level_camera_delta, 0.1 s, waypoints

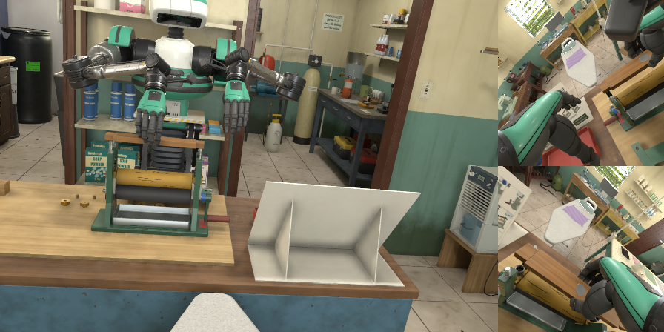R -228 339 1193, -1 100 -1, 12 -1 -99, 34, tips 16 22 124, 21 71 125, 4 71 125, -13 71 122, -28 67 109. L -29 296 1293, 0 100 0, -11 0 99, 96, tips 15 12 123, 22 -104 125, 4 -107 125, -12 -107 121, -28 -105 102. Base. Camera 630, 4 31 95, 99 -12 0

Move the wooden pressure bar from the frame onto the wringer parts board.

R440477489500500500486t501531490i500481494m500490497r500496499l500501500 L499500501t500500500i501498500m500500500r500500500l500501500 B500500500
